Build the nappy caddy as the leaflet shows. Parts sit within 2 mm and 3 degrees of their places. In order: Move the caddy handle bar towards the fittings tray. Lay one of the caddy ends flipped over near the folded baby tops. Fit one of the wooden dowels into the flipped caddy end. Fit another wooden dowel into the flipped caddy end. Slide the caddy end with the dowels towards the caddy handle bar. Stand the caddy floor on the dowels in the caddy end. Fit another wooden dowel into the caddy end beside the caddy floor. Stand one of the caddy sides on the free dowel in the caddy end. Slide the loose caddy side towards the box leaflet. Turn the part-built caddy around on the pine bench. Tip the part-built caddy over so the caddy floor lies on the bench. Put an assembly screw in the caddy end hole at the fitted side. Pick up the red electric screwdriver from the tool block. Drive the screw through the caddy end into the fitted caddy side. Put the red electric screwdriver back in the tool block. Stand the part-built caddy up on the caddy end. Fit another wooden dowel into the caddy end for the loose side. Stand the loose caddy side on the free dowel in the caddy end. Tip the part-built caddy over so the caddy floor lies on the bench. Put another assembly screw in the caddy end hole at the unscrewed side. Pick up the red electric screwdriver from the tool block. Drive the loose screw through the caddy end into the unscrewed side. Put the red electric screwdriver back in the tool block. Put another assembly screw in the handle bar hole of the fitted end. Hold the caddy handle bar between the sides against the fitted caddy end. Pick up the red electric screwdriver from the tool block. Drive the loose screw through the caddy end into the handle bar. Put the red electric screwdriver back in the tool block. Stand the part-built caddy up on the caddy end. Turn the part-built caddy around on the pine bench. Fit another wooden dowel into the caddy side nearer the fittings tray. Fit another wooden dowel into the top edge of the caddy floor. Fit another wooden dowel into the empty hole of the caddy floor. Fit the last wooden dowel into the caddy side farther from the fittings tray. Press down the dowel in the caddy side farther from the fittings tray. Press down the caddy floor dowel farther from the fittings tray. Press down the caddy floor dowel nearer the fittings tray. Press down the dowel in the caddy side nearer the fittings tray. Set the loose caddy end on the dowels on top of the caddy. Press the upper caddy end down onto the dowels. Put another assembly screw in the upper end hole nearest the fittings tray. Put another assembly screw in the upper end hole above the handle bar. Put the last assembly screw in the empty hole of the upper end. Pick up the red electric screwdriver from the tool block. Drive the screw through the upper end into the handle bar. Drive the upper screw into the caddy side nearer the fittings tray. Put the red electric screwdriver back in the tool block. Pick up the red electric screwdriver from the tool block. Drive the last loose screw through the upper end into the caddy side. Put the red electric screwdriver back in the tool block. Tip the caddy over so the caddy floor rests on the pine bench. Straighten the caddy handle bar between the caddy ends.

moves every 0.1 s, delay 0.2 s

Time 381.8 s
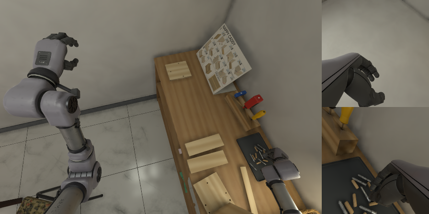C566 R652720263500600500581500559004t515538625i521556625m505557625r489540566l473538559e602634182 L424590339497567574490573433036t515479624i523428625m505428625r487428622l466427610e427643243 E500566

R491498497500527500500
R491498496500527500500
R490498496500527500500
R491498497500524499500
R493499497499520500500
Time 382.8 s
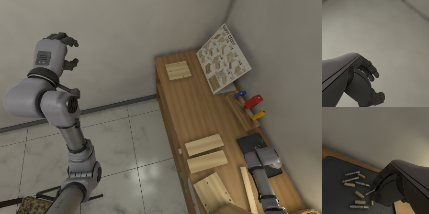C566 R645719260500600500599500486004t515538625i521556625m505557625r489540566l473538559e593642190 L424590339497567574490573433036t515479624i523428625m505428625r487428622l466427610e427643243 E500566

hold
hold
hold
R501507506
R502514512
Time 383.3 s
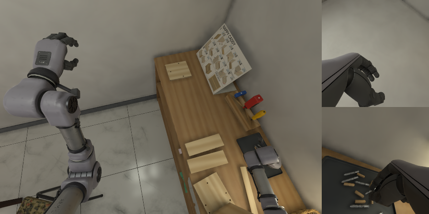C566 R644718260500600500599500485004t515538625i521556625m505557625r489540566l473538559e593642190 L424590339497567574490573433036t515479624i523428625m505428625r487428622l466427610e427643243 E500566

R501519515
R501521512
R501520506
R500516502
R500509500
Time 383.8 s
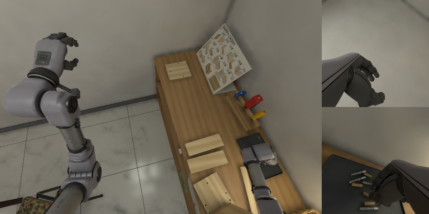C566 R645727265500600500599500485004t515538625i521556625m505557625r489540566l473538559e588646201 L424590339497567574490573433036t515479624i523428625m505428625r487428622l466427610e427643243 E500566

hold
hold
hold
hold
R500500501500493500500
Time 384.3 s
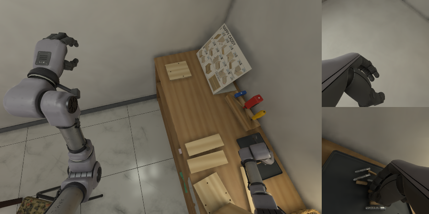C566 R645730265500600500599500485004t515538625i521556625m505557625r489540566l473538559e587646202 L424590339497567574490573433036t515479624i523428625m505428625r487428622l466427610e427643243 E500566

R500500503499487500500
R500500504499484500500
R500499506500483500500
R499500505501483500500
R499500505501483500500
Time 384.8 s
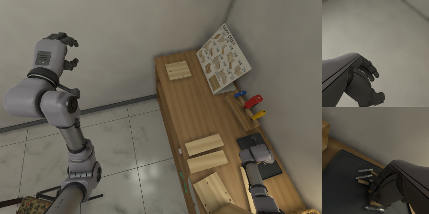C566 R645730267500600499600500503004t515538625i521556625m505557625r489540566l473538559e588646199 L424590339497567574490573433036t515479624i523428625m505428625r487428622l466427610e427643243 E500566

R499500504500485500500
R499499504500487500500
R500496502500492500500
R500491500
R500481501
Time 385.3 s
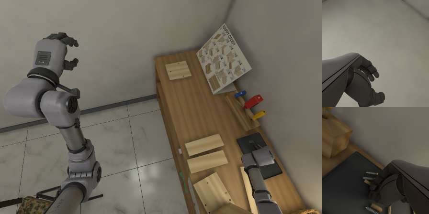C566 R645729269500600500596500529004t515538625i521556625m505557625r489540566l473538559e590645195 L424590339497567574490573433036t515479624i523428625m505428625r487428622l466427610e427643243 E500566

R500475500
R500481500
hold
hold
R500500500
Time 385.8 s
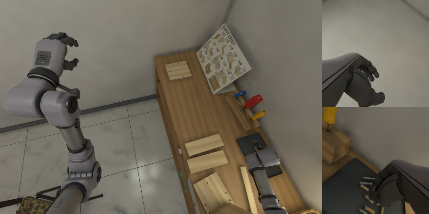C566 R645721269500600500595500530004t515538625i521556625m505557625r489540566l473538559e593642190 L424590339497567574490573433036t515479624i523428625m505428625r487428622l466427610e427643243 E500566

hold
R500495500e501494500 L500495500e500495500
R500487500e501486500 L500487500e500487500
R500480500e501479500 L500480500e500480500
R500479500e500478500 L500479500e500478499
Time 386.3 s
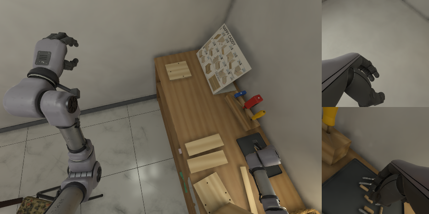C566 R645721269500600500595500530004t515538625i521556625m505557625r489540566l473538559e594642190 L424590339497567574490573433036t515479624i523428625m505428625r487428622l466427610e427643244 E500566

R500485500e500483501 L500484500e500484498
R500492500
hold
hold
hold
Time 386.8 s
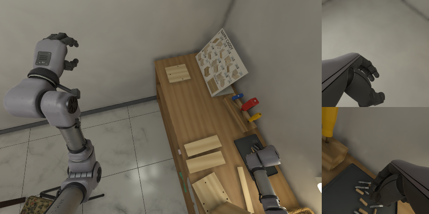C566 R645721269500600500595500530004t515538625i521556625m505557625r489540566l473538559e593642190 L424591339497568574490573433036t515479624i523428625m505428625r487428622l466427610e427643243 E500566

hold
R500512498500505500500
R501524496500511500500
R500533496500514501500
R500533496500514500500
R500528497500509500500
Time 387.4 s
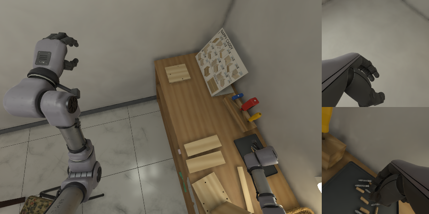C566 R645727268500600500598500520004t515538625i521556625m505557625r489540566l473538559e589645196 L424590339497567574490573433036t515479624i523428625m505428625r487428622l466427610e427643243 E500566

R499522499
R500512499
hold
hold
R500500500
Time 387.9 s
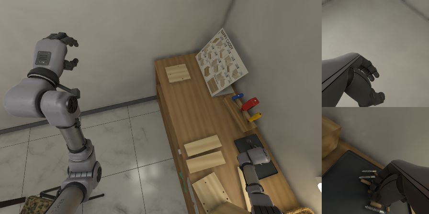C566 R645738267499600500600501510004t515538625i521556625m505557625r489540566l473538559e585647204 L424590339497567574490573433036t515479624i523428625m505428625r487428622l466427610e427643243 E500566

hold
R500500501500499500500
R500500503500492499500
R500500505500485499500
R499500506501481500500
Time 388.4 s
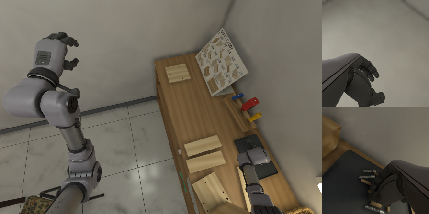C566 R645738267500600500599500511004t515538625i521556625m505557625r489540566l473538559e585647204 L424590339497567574490573433036t515479624i523428625m505428625r487428622l466427610e427643243 E500566

R498500506501480500500
R498500505500479500500
R498500505500479500500
R497500505500480500500
R496500505500480500500
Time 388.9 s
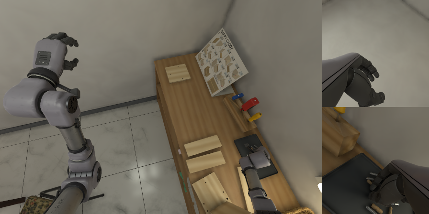C566 R644739270500600500590500544004t515538625i521556625m505557625r489540566l473538559e587646200 L424590339497567574490573433036t515479624i523428625m505428625r487428622l466427610e427643243 E500566

R495500505500480500500
R496499505501480500500
R496500504500480500500
R496500503500479500500
R495500504500479500500
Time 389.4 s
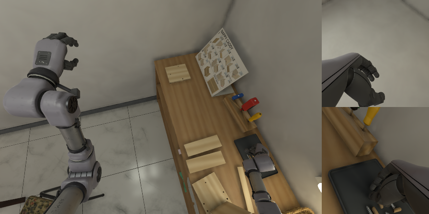C566 R642738273501600500569499573004t515538625i521556625m505557625r489540566l473538559e589645198 L424590339497567574490573433036t515479624i523428625m505428625r487428622l466427610e427643243 E500566

R495500503500479500500
R495500502500481500500
R495499502500483500500
R496496501499489500500
R498490501
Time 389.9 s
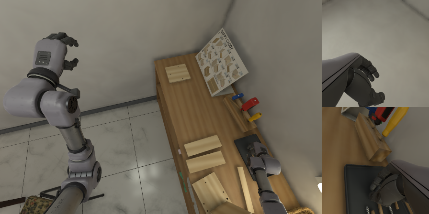C566 R640739274501600501539499592004t515538625i521556625m505557625r489540566l473538559e593643198 L424590339497567574490573433036t515479624i523428625m505428625r487428622l466427610e427643243 E500566

R500481500
R500475499
R501480499
hold
hold
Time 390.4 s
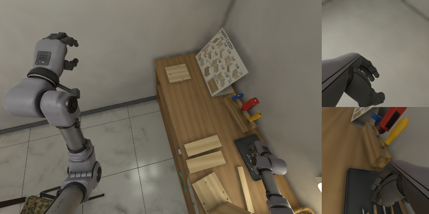C566 R639730274501600500533500594004t515538625i521556625m505557625r489540566l473538559e598639191 L424590339497567574490573433036t515479624i523428625m505428625r487428622l466427610e427643243 E500566

hold
R500500499500504501500
R501500497500508501500
R502499496500511500500
R503499495500513500500
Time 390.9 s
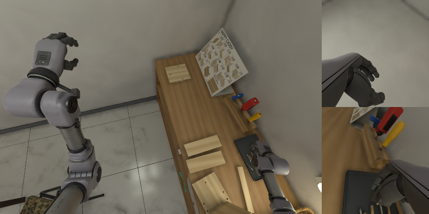C566 R639730274500600500536500593004t515538625i521556625m505557625r489540566l473538559e598639190 L424590339497567574490573433036t515479624i523428625m505428625r487428622l466427610e427643243 E500566

R504499494501515500500
R504499493501516500500
R504499493500517500500
R504499493500519500500
R505499491500522500500
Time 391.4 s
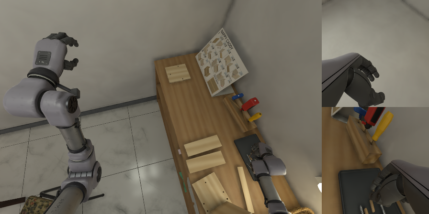C566 R641729271500600501558500581004t515538625i521556625m505557625r489540566l473538559e595640188 L424590339497567574490573433036t515479624i523428625m505428625r487428622l466427610e427643243 E500566

R505499489500524500500
R506498489500527500500
R507498489500529500500
R507497489500528500500
R506498490500525500500
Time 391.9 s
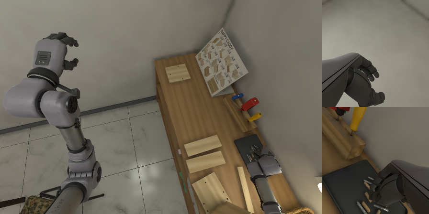C566 R644728266500600500586500551004t515538625i521556625m505557625r489540566l473538559e593642187 L424590339497567574490573433036t515479624i523428625m505428625r487428622l466427610e427643243 E500566

R504498493500519500500
R502499495499513500500
R501500497499507500500
hold
R500500500
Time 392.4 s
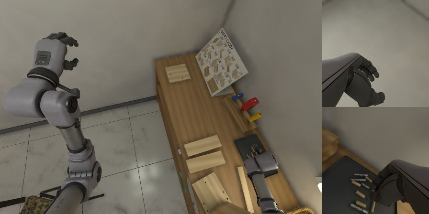C566 R646727262500600500598500518004t515538625i521556625m505557625r489540566l473538559e591643190 L424590339497567574490573433036t515479624i523428625m505428625r487428622l466427610e427643243 E500566

hold
R500501501
R499507506
R498513512
R497519515
R498521512
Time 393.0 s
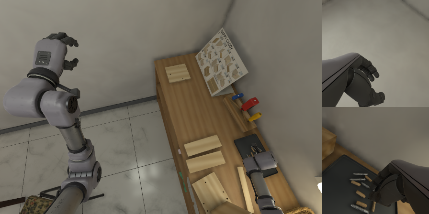C566 R646730264500600500599500517004t515538625i521556625m505557625r489540566l473538559e590644194 L424590339497567574490573433036t515479624i523428625m505428625r487428622l466427610e427643243 E500566

R499520506
R500515502
R500508499
hold
R500501499
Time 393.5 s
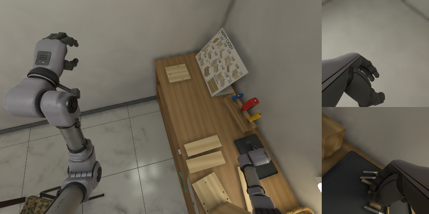C566 R645738267500600500599500517004t515538625i521556625m505557625r489540566l473538559e585647203 L424590339497567574490573433036t515479624i523428625m505428625r487428622l466427610e427643243 E500566

hold
hold
R498499505500493500500
R497499510500485500500
R496500512500480500500
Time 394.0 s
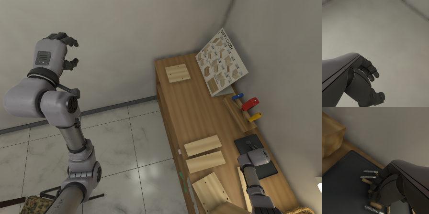C566 R645739268500600500598500520004t515538625i521556625m505557625r489540566l473538559e585647203 L424590339497567574490573433036t515479624i523428625m505428625r487428622l466427610e427643243 E500566

R495500512500479500500
R494500512500480500500
R494500512500480500500
R493500512500480500500
R492500511501479500500
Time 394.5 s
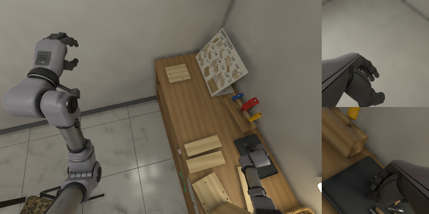C566 R642739274500600500585500553004t515538625i521556625m505557625r489540566l473538559e586646202 L424590339497567574490573433036t515479624i523428625m505428625r487428622l466427610e427643243 E500566

R491499510501480500500
R490500508500480500500
R490500508500481500500
R491499507500484500500
R495496504500490500500
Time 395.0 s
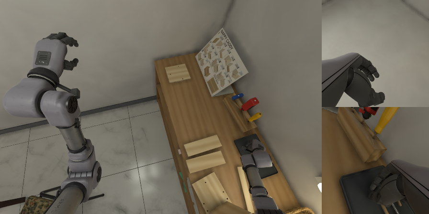C566 R638739279500600500561500579004t515538625i521556625m505557625r489540566l473538559e587646202 L424590339497567574490573433036t515479624i523428625m505428625r487428622l466427610e427643243 E500566

R498491501
R500481499
R500475499
R500481500
hold
